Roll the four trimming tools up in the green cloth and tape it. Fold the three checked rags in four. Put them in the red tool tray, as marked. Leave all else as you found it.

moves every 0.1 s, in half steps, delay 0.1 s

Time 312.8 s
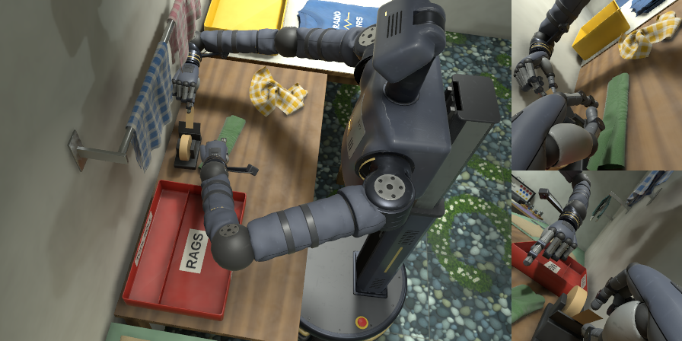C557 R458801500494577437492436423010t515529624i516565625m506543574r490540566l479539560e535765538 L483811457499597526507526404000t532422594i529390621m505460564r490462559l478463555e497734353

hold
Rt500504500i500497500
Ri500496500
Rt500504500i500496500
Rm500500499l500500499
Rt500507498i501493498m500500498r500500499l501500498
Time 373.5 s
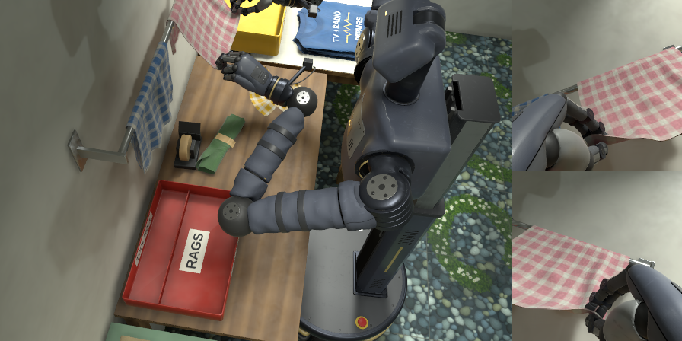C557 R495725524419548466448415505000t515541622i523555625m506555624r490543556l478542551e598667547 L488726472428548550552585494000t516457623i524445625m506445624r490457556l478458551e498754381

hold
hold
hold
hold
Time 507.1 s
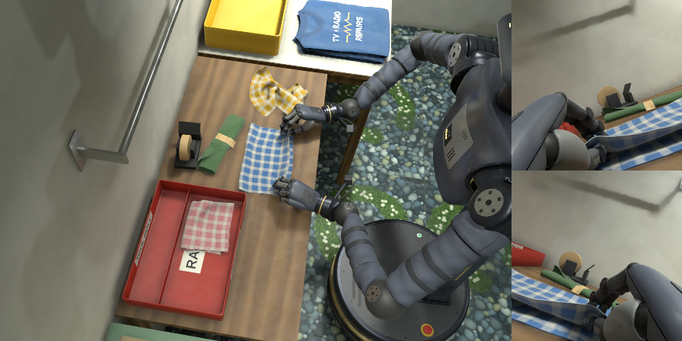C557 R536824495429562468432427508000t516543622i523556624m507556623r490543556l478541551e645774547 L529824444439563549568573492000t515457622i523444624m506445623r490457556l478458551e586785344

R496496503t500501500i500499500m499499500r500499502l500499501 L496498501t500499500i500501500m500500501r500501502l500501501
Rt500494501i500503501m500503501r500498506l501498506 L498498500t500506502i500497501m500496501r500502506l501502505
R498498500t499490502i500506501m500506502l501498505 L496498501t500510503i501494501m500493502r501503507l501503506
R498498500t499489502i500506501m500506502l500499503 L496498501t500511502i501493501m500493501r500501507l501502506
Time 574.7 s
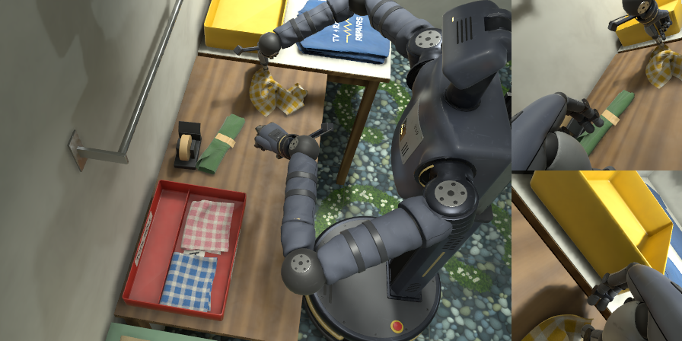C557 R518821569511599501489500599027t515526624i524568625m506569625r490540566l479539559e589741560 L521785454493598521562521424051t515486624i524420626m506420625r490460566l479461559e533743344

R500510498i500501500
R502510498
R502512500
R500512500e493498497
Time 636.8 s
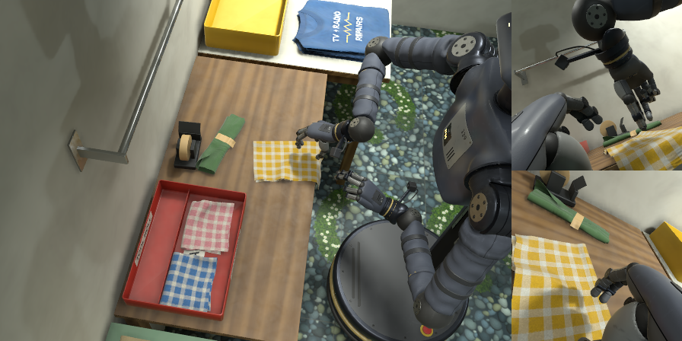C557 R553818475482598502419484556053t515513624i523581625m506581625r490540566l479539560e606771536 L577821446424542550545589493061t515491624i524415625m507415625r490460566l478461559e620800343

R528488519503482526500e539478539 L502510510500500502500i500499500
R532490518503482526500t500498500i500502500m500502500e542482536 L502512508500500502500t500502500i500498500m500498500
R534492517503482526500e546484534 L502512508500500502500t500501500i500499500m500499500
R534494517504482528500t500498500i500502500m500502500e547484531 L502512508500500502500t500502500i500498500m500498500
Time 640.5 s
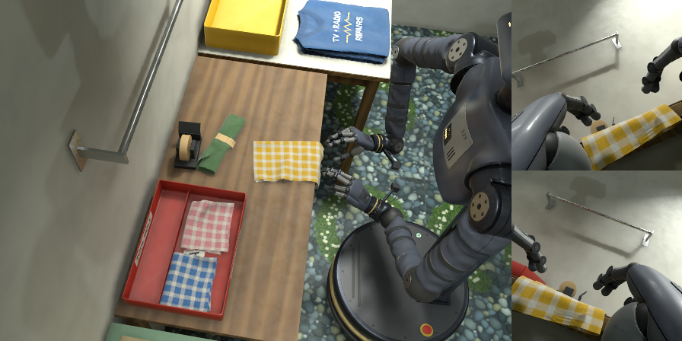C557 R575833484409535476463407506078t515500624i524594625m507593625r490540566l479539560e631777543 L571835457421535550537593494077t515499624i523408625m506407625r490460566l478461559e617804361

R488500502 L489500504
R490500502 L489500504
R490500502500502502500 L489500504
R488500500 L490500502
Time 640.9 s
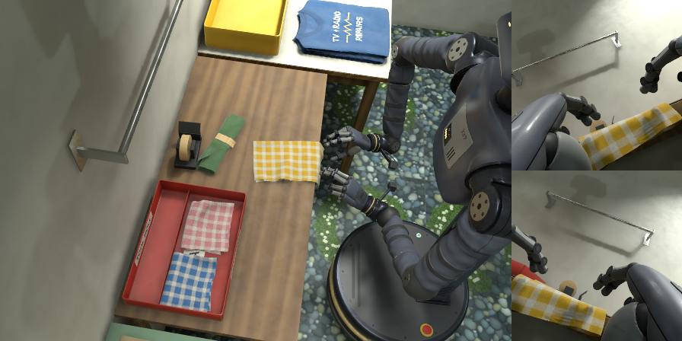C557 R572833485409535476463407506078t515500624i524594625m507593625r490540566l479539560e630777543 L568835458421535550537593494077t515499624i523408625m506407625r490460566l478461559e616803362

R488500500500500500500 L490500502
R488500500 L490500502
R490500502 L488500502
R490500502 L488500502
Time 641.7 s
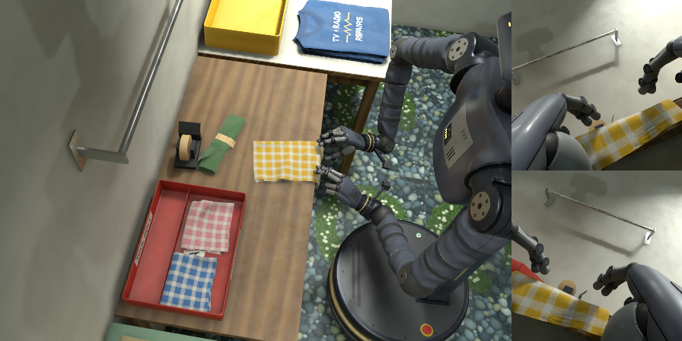C557 R567833485409535477463407506078t515500624i524594625m507593625r490540566l479539560e628777542 L564835459421535550537593494077t515499624i523408625m506407625r490460566l478461559e614803363

R488500500 L488500502
R490500500 L490500502
R490500500 L490500502
R488500502 L490500502
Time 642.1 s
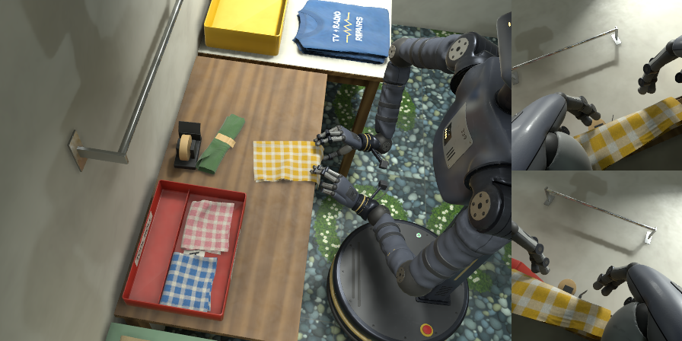C557 R565833485409535477463407506078t515500624i524594625m507593625r490540566l479539560e627777542 L561835459421535550537593494077t515499624i523408625m506407625r490460566l478461559e613803364

R488500502 L488500500
R488500500 L488500500
R488498500 L488500502
R488498500 L490498502
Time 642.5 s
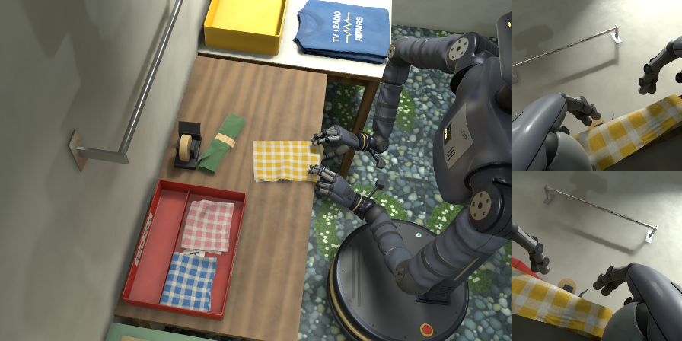C557 R563833486409535477463407506078t515500624i524594625m507593625r490540566l479539560e626777542 L559835460421535550537593494077t515499624i523408625m506407625r490460566l478461559e612803365

R488500502 L490498502
R490500500 L490500500
R490500500 L490500500
R490500500 L488502500
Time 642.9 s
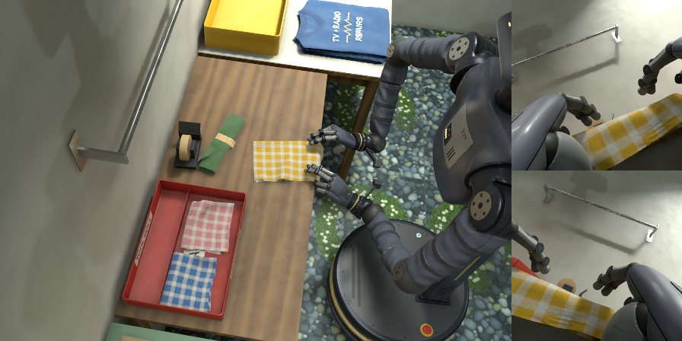C557 R560833486409535477463407506078t515500624i524594625m507593625r490540566l479539560e625777541 L557835460421535550537593494077t515499624i523408625m506407625r490460566l478461559e611802365

R492500502 L486502501
R500502500 L500502500
R500502500r499501501 L500502500
Rr499501501
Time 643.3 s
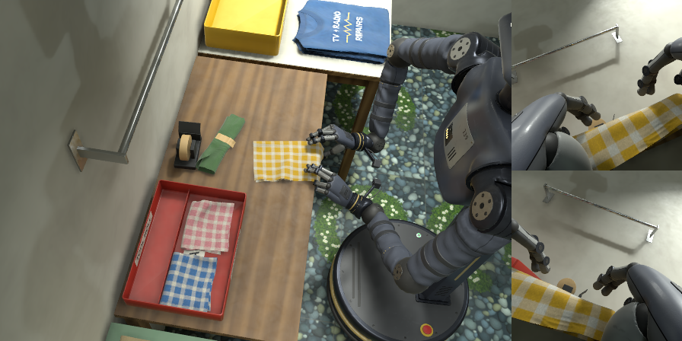C557 R560833486409535477463407506078t515500624i524594625m507593625r490540565l479539560e625777541 L557835460420535550537593494077t515499624i523408625m506407625r490460566l478461559e611802366

Rr500501502
hold
Lr500499501
R498502500500500502500t500501500i500498500m500499500 L498502500500502502500t500499500m500501500
R500502500502500508500r500500501 L500502498502502508500
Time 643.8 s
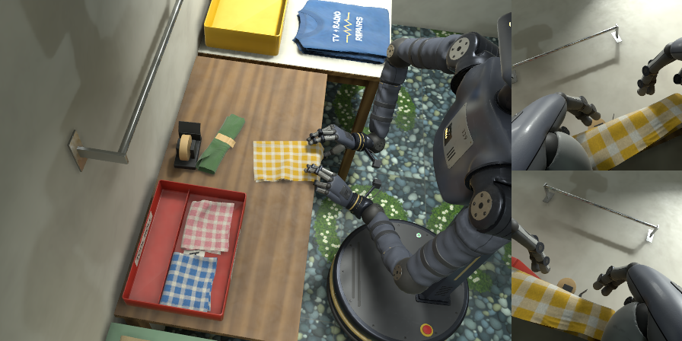C557 R560833486409535477463407506078t515500624i524594625m507593625r490541566l479539560e625777541 L557835460421535550537593494077t515499624i523408625m506407625r490460566l478461559e611802365

R502502500500498512500t500502500 L500502498503502516500t500498500i500501500r500500501
R504500499501498514500t500507501i500496501m500497501r500499499l500501499 L502502500504502520500t500493500i500504500m500503500r500500499
R504500499501500514500t500502500i500499500m500498500r500499499l500501500 L502500500504502520500t500499500i500502500m500501500r500501500
R502500498502500510500 L502500500502500512500
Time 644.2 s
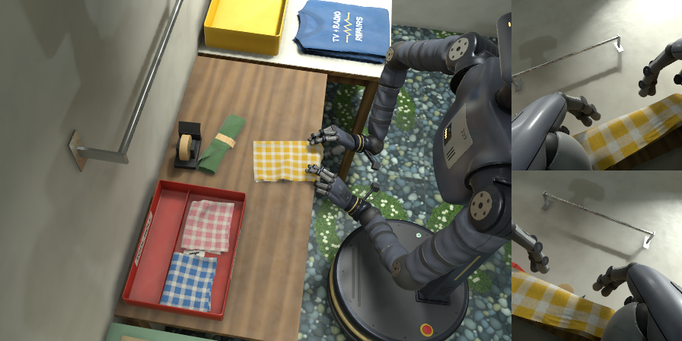C557 R560833486407528477470405505074t515503624i524591625m507592625r490541566l478539560e625779539 L557835460418526551527596496073t515496624i523409625m506409625r490459566l478461559e610802368

Ri500501500
hold
hold
R502498500t500502500m500499500 L502498500t500499500i500501500m500501500
R504496499t500506500i500497500m500497500l501500499 L502496500t500494500i500503500m500503500r500499499
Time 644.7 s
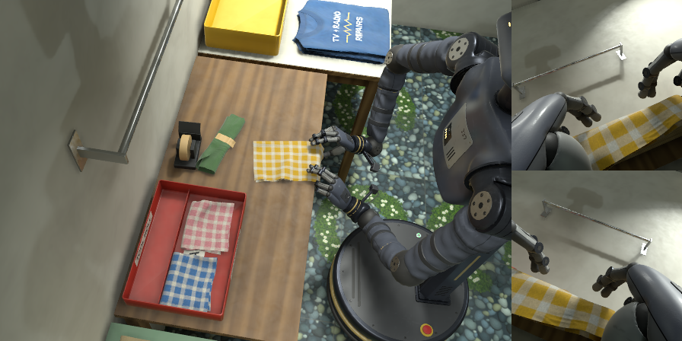C557 R560833486406524477474403504072t515503624i524591625m507591625r490540566l478540560e625780538 L557835460417521552522597497072t515497624i523410625m506409625r490460566l478461559e610802370

R506496501500500498500t500504500l501499500 L504494499500500498500t500496500i500504500
R506498501t500504500i500495500m500495500 L504494499t500497500i500502500
R504498499i500495500m500495500 L504494499t500493500i500504500m500504500r500500498l501500499
R504496499t500504500i500499500m500499500 L502496500t500495500i500505500m500505500r500500501l501500500
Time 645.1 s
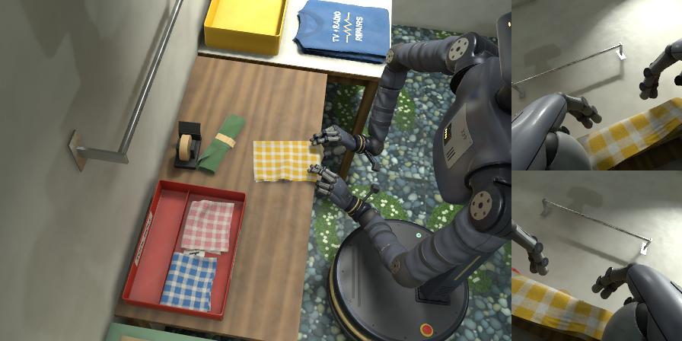C557 R561832486406525477473404504065t515508624i524588625m507587625r490540566l479539560e626780539 L558834460417522552523597496065t515493624i523413625m506412625r490459566l478461559e610802369

R504496499500500498500t500509500i500497500m500497500r500501498l500501498 L502496500500500498500m500505500
R504498499t500501500i500499500m500499500r500501500l500501500 L502496500t500499500i500501500m500501500r500500501l500500501
R502498500t500504500i500496500m500496500l500500499 L502496500t500494500i500503500m500502500r500500499l500500499
Rt500498500m500498500l500499501 Lt500499500i500501500m500501500r500501500l500500501
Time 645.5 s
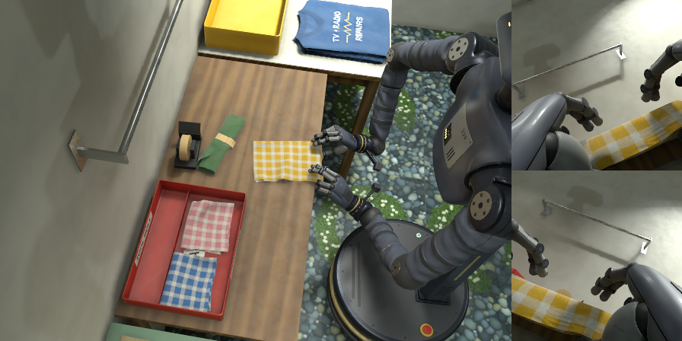C557 R562832486406526477473404504055t515514624i524584625m507583625r490540565l479540559e626779539 L558833460417523552524597496056t515488624i523418625m506417625r490459566l479461559e610802368

Rt500504500i500499500 Lt500495500i500504500m500504500r500500499l500500499
Rt500498500i500499500l500500501 Lt500503500i500499500m500501500r500500501l500500501
hold
Rt499500500i500498500m500499500 Lt500501500i500501500m500502500
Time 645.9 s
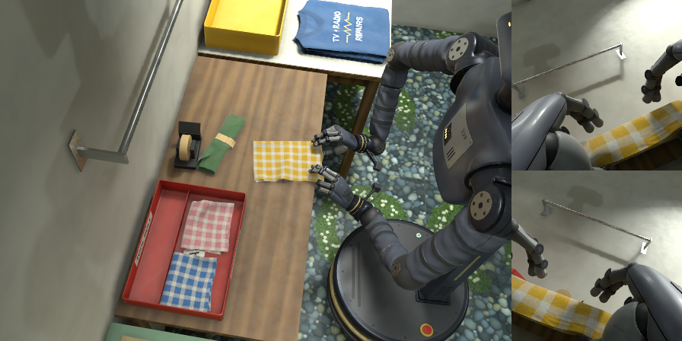C557 R562831486406526477473404504052t515515624i524582625m507582625r490541566l479539560e626779540 L558833460417523552524597496050t515484624i523420625m506419625r490460566l479461559e610802368

R502500500t500503500i500499500 L502498500t500496500m500502500r500500499
R504498499500500498500t500501500 L504496499500500498500t500499500i500501500m500501500r500500499
R506496499t500503500i500496500m500495500 L506496499499500496500t500499500i500501500m500501500
R506496499499500496500i500499500m500499500 L508494498499500496500t500495500i500503500m500503500r500500499l500500499
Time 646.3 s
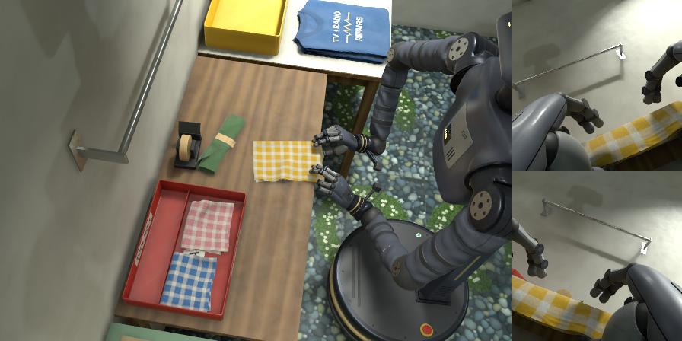C557 R563831486406526477472404504051t515515624i524580625m507581625r490541566l479539560e626779540 L559832460418524551525597496049t515485624i523421625m506421625r490460566l479461560e610802367

R506498499t500501500i500499500m500499500 L508494498499500496500t500496500i500505500m500505500r500500501l501500500
R506498501500500498500t500504500i500495500m500495500 L508494498499500496500t500496500i500505500m500505500r500500501
R506498499500500498500t500504500i500495500m500495500 L508496498499500496500t500496500i500505500m500505500
R506496499499500496500t500504500i500495500m500495500 L506496499i500505500m500505500
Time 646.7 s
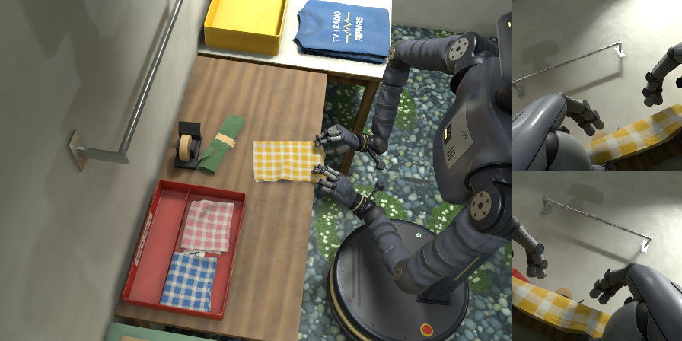C557 R564831485407528477470405505046t515517624i524577626m506578625r490541566l479539560e627778541 L560831460418526551528596495041t515481624i523425625m506425625r490460566l479461560e611802365

R506496499t500504500i500494500m500495500 L506496501501500496500t500496500i500505500m500505500
R506498499500500498500t500504500 L506496501t500496500i500505500m500505500
R506498499500500498500t500504500i500494500m500495500 L508496498499500496500t500496500i500505500m500505500
R506498501499500496500t500505500i500494500m500495500 L508496498499500496500t500496500i500505500m500505500
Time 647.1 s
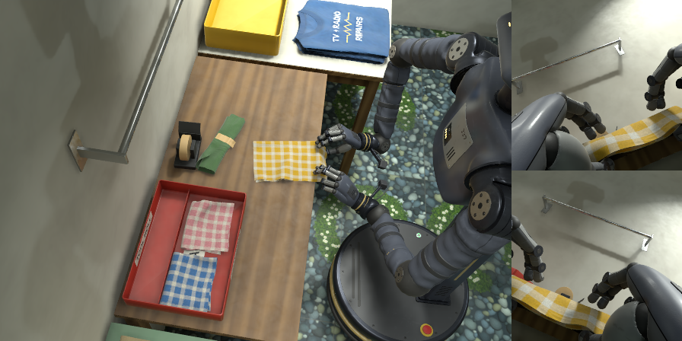C557 R565830485407530477468405505033t515522624i524570626m506571625r490541566l479539560e628777542 L562831460419528551530595496030t515476624i523431625m506431625r490460566l479461560e612803364

R504498501i500494500m500495500 L508496498499500496500t500496500i500505500m500504500
R506498499500500498500t500506500i500494500m500495500 L506496499t500495500i500505500m500505500
R506498499500500498500m500495500 L506498499499500496500t500495500i500504500m500504500
R506496499499500496500t500505500i500495500m500495500 L508496498t500495500i500504500m500505500
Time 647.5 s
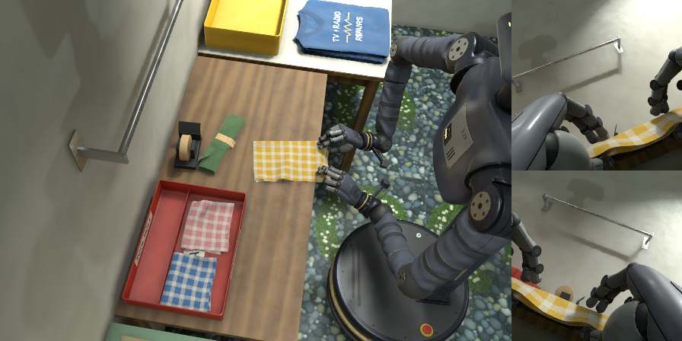C557 R566830485408531476466406506021t515527624i524563626m506565625r490541566l479539560e628776543 L563830459420530551533594495019t515471624i523438625m506437625r490460566l479461560e613803362

R504496499t500504500i500496500m500495500 L508496498499500496500t500495500i500504500m500504500
R504498499500500498500t500505500i500495500m500495500 L508498498499500496500t500495500i500505500m500504500
R506498501500500498500t500505500i500494500m500495500 L508498498499500496500t500495500i500505500m500505500
R506498501499500496500t500505500i500494500m500495500 L506498499499500496500t500495500i500506500m500505500
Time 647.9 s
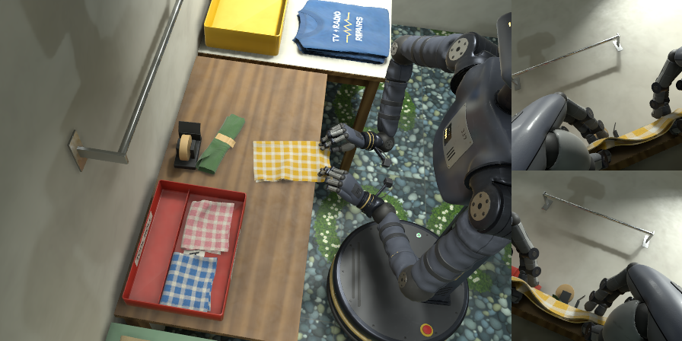C557 R567829485409533476464407506008t515534624i524556626m506557625r490541566l479539560e629775544 L565830459421534551536593494006t515465625i523444626m506443625r490460566l479461560e614803360

R504498499t500505500i500493499m500495500 L504498499t500495500i500506500m500505500
Rt500505500i500493499m500495500 Lt499495500i500506499m500505500
Rt500505500m500494500 Lt500493499i500506498m500506499
R500500500t500508499m500494499 Lt500493499i500504499m500504499
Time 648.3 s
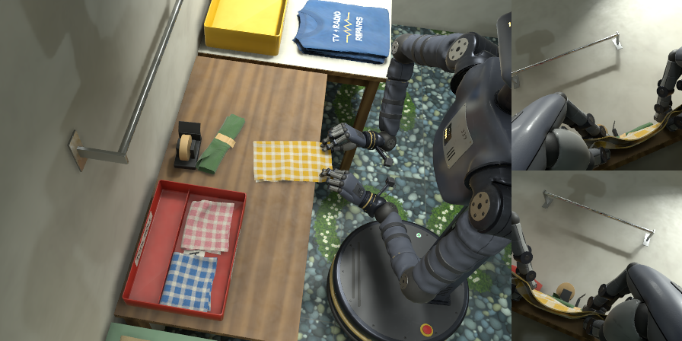C557 R568829485409535476463407506000t515537625i525551626m507553626r490541566l479539560e629775544 L566829459421535551537593494000t515462625i524448626m506447626r490460566l479461560e614803360

Rt500507498i499496499m499497498 Lt501491497i499505498m500504497r500500499l500500499
Rt501512496i498495498m499495497r500500499l500500499 Lt501486495i497507497m500506496r500500497l500500498
Rt501517495i497493497m499492496r500500497l501500497 Lt502483494i497508497m499508496l500500497
Rt502517494i497492497 Lr500500497
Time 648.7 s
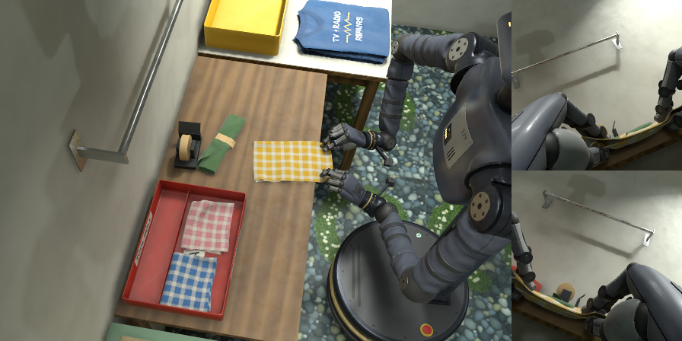C557 R568829485409535476463407506000t515538625i525549625m506552626r490541565l479539559e629775544 L566829459421535551537593494000t514461625i524450626m507448626r490460564l479461558e614803360

Rr500500497l501501497 Lt502484495r500500497l501500497
Rr500500497l501500497 Lr500500497
Lr500500497l500500498
Rr500500497l500500498 Lr500500497l500500498
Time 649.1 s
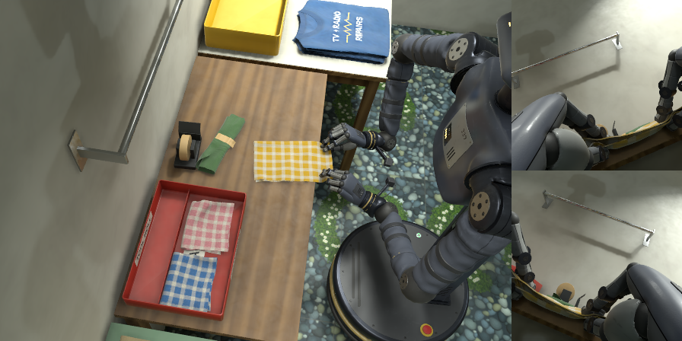C557 R568829485409535476463407506000t515537625i525548625m507551626r490541561l480539555e629775544 L566829459421535551537593494000t514461625i525450626m506448626r491460561l480461555e614803360

R500498500l500500498 L500496500l500500498
R500492500r500501497l500500498 L498490500r499499498l500499498
R498482500502500498500l500501498 L496482501500500498500
R498468498501500496500r499501498 L492468502499500496500r500499498l500499499
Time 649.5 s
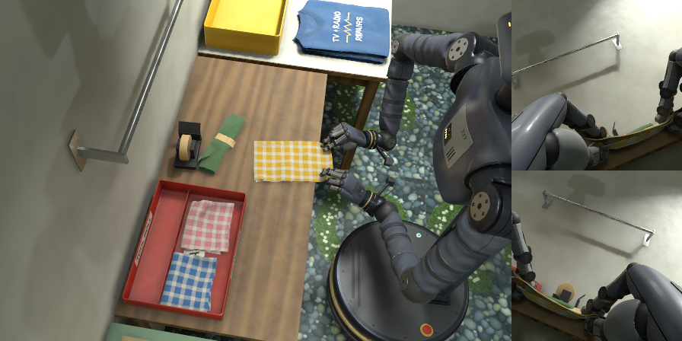C557 R568828485409535476463407506000t515537625i525548625m507551626r491541558l479539553e630774545 L566828459421535551537593494000t514461625i525450626m506448626r490460558l479460553e614803359

R496456499501500494500 L488456500499500494500r500499499l500499499
R495448497498498492500r499501499l500501499 L484448499498498492500l500499499
R489444498498498490500e499458527 L481444498498498492500r500499499l500499499
R483444497498500490500r500501499l500501499 L479442498500500490500r500499499
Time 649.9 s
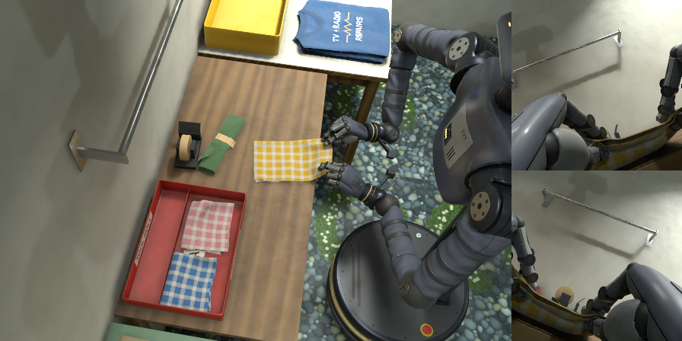C557 R567819485411540476458410506000t515537625i525548625m507551626r490542557l478541551e631768550 L563819459423539550542591493000t514461625i525450626m506448626r490459557l478459551e614802356

R477442497498500490500r500501499 L476442495500500490500r500498499
R473442495498500490500 L474442495498500490500
R471444496498500490500 L474444495498500488500e483492487
R470446494498500488500 L474446495498500488500
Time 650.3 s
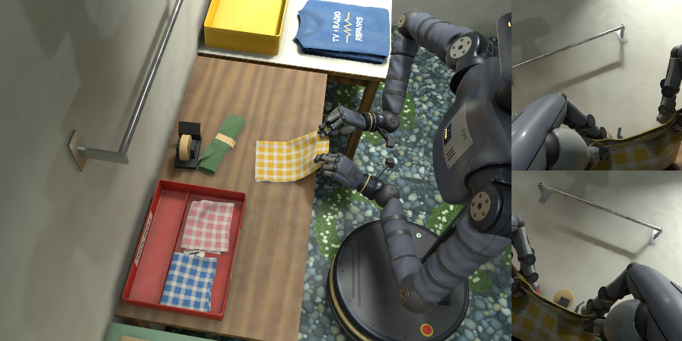C557 R562807484415546475451413507000t515537625i525548625m507551626r490543556l478542551e631759555 L558807458426546549549587492000t514461625i525450626m506448626r490457556l478458551e612801352

R470446494497500486500 L472446493500500488500
R470446494499500486500 L470446492499500486500
R468446492499500486500 L468446492497500486500
R465446491497500486500 L467446490497500486500e465486501
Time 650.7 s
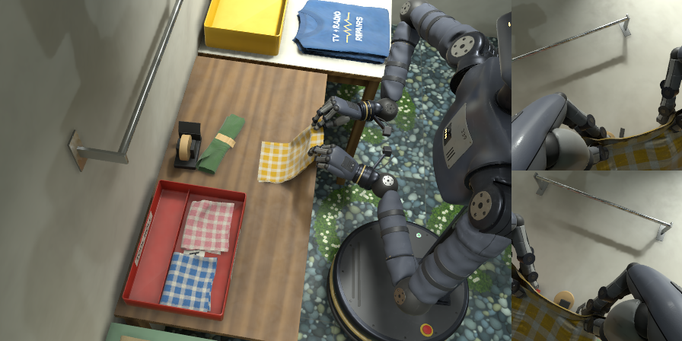C557 R556796483420554475442419508000t515537625i525548625m507551626r490543556l478542551e632752558 L552796457431554549557581491000t514461625i525450626m506448626r490457556l478458551e608799351

R465446491497500486500 L465446489497500486500
R465448489497500486500 L463450489497500484500
R465450487497500486500e478474502 L465450489499500484500
R465450487497500484500 L467450486499500486500
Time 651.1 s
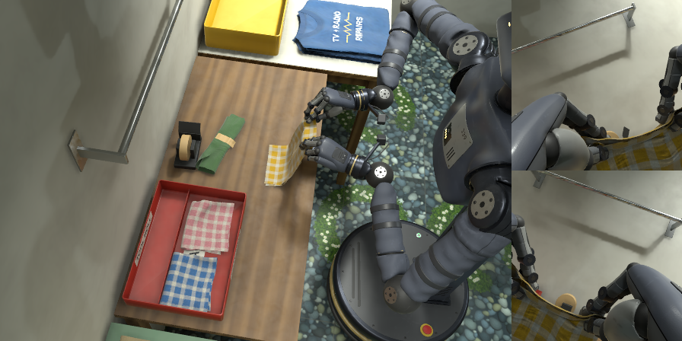C557 R549785480426562474434425510000t515537625i525548625m507550626r490543556l478542551e631746560 L545785455438562548566575489000t514461625i525450626m506448626r490457556l478458551e601796351

R466452484499500484500 L466452483497500486500
R468454482499500486500 L466454483497500484500
R469456480497500486500 L469454480497500484500e453470497
R470456475497500484500 L471454477499500484500e454468493
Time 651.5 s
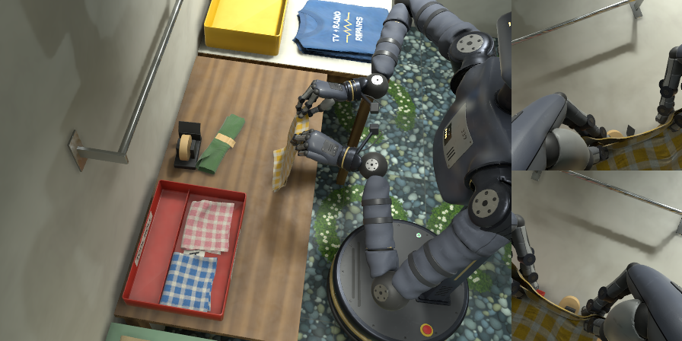C557 R542775477433569473427433511000t515537625i525548625m507550626r490543556l478542551e625742560 L538775451445569547574567488000t514461625i525450626m506448626r490457556l478458551e592791351

R470456472499500484500 L470456472497500484500e457466490
R468456466499500484500 L468456466497500486500e463464487
R468456464497500484500 L468456462497498486500e463462481
R469456459497500484500 L467456460499498484500
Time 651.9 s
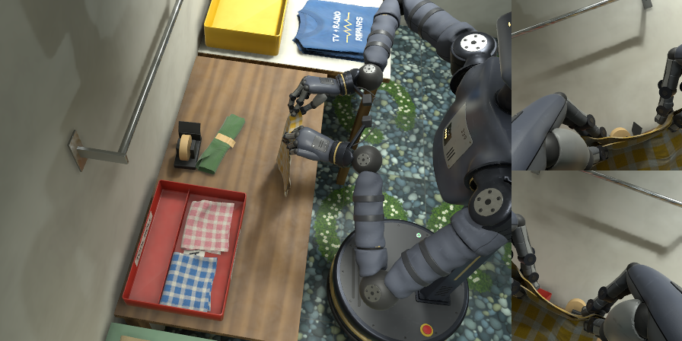C557 R535766470442576471419442512000t515537625i525548625m507550626r490543556l478542551e615738557 L532766445453576545580558487000t514461625i525450626m506448626r490457556l478458551e583784349

R469460457497502486500 L469458457499500484500
R472464455499502486500 L472464455497500484500
R474468452499500484500e437468462 L474468452497500484500
R478470451497500484500 L476472452497500486500
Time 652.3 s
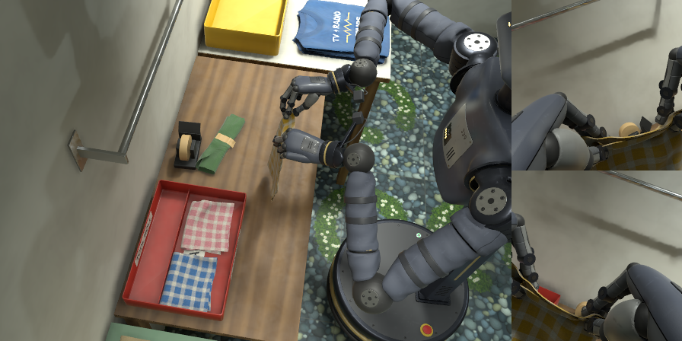C557 R529758461450581470413452513000t515537625i525548625m507550626r490543556l478542551e602734550 L526758436462581544587548487000t514461625i525450626m506448626r490457556l478458551e577776345

R482476453497500484500 L480476451497500486500
R484482452497500486500 L484482452497500486500
R486484450498500488500 L486484450499500486500
R487488448500500488500 L487486448499500486500
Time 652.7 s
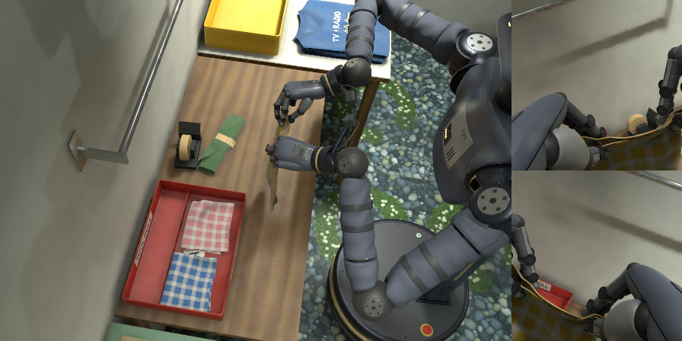C557 R526754451459586468409462514000t514537625i525548625m507550626r490543556l478542551e590728542 L522753425470586542591539486000t514461625i525450626m506448626r490457556l478458551e575770338

R487488448499500486500e455478452 L487486446497500486500
R489488445497500486500 L487488446498500488500e506472460
R489488445498500488500 L486490444498500488500
R488488441498500488500 L488488443498500488500
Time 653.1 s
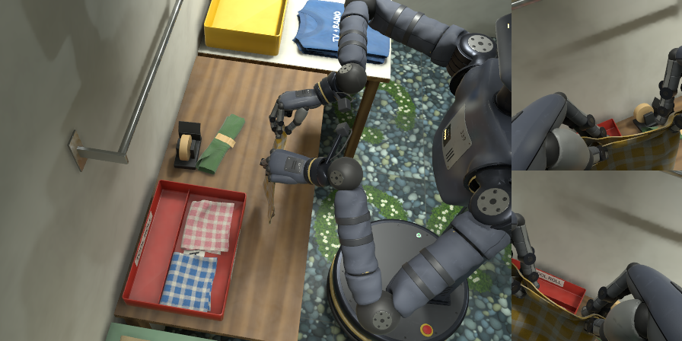C557 R523751439468589467405471514000t514537625i525548625m507550626r490543556l478542551e581724532 L519751414479589541594529485000t514461625i525450626m506448626r490457556l478458551e575765330

R490494441498500488500 L490494441497500486500
R488492439498500488500 L490494439497500486500
R490494441498500488500 L490496441500500488500
R493496444498500488500 L491496445500500488500
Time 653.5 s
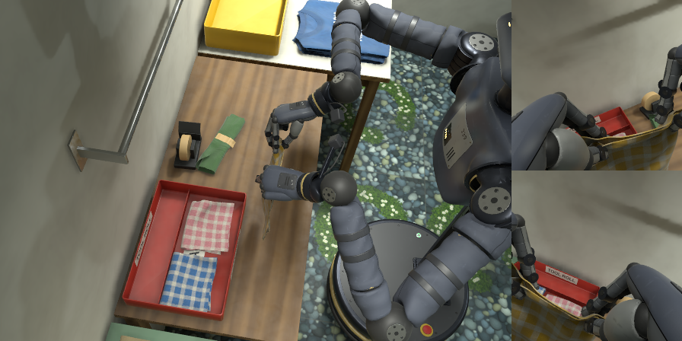C557 R521750426476591466403480515000t514537625i525548625m507550626r490543556l478542551e573722520 L517749401488591540597520485000t514461625i525450626m506448626r490457556l478458551e578760322

R495498456498500492500 L495496454498500490500
R496498472499500494500 L496496470
R497500486 L497500486500500498500
R499500494 L499500496500500498500
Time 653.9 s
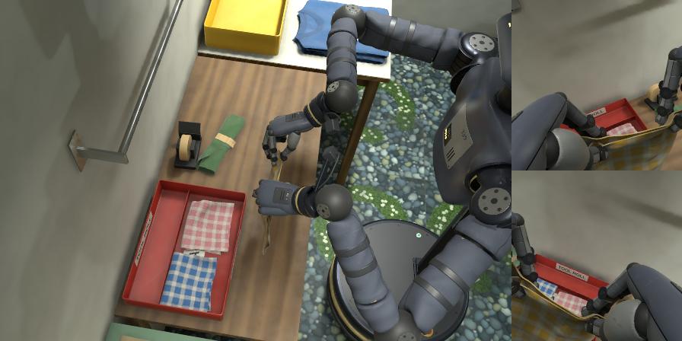C557 R520749418482592465402486515000t514537625i525548625m507550626r490543556l478542551e569722510 L516749392493592540598514485000t514461625i525450626m506448626r490457556l478458551e581757317

R500500500
hold
hold
hold
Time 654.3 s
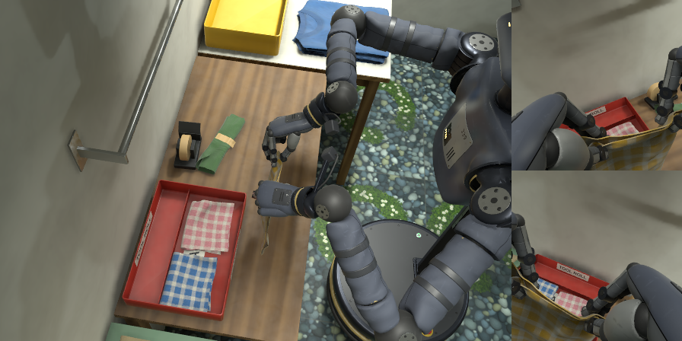C557 R520749417481592465402486515000t514537625i525548625m507550626r490543556l478542551e569722510 L516749392493592539598514485000t514461625i525450626m506448626r490457556l478458551e581757317

B502500500
B512500500
B528500500
B542500500
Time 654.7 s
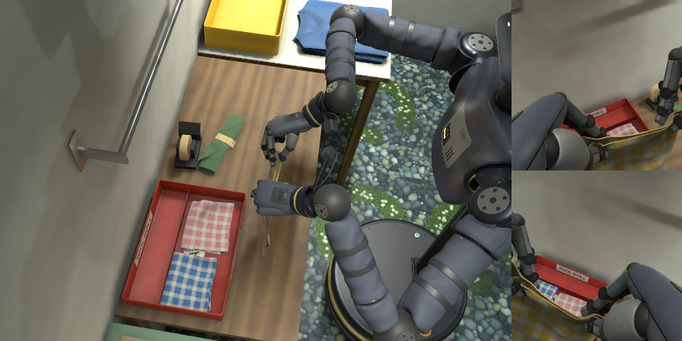C557 R517748418481592465402485515000t514537625i525548625m507550626r490543556l478542551e564722510 L513748392492592539598515485000t514461625i525450626m506448626r490457556l478458551e576757318

B550500500
B550500500
B542500500
R508494498500500500500 B527500500
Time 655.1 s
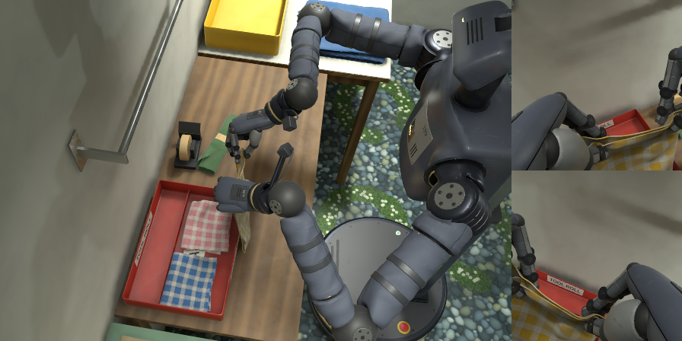C557 R495750420482592465402486515000t514537625i525548625m507550626r490543556l478542551e548722512 L491750395494592539598513485000t514461625i525450626m506448626r490457556l478458551e560757319

R512494500
hold
hold
R504496499
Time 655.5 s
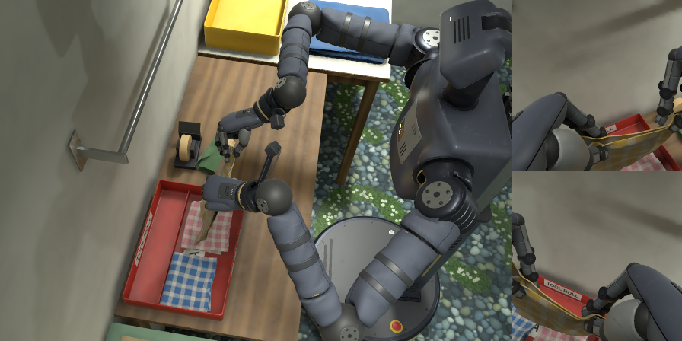C557 R493749420482592465402486515000t514537625i525548625m507550626r490543556l478542551e541722512 L489748395493592539598514485000t514461625i525450626m506448626r490457556l478458551e554757320

hold
hold
hold
hold
